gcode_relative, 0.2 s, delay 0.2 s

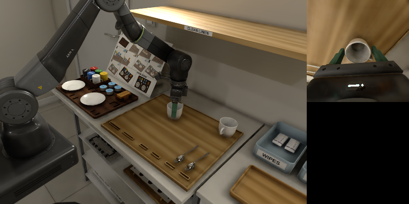R 596 -244 914, 0 0 -100, 86 51 0, 85. Base. Camera -119 -700 1459, 66 54 -52, 65 -76 4

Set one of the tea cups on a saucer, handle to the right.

G91 G1 X0.2 Y-0.1 Z0.0 A0.0 B0.0 C0.0 S62.3
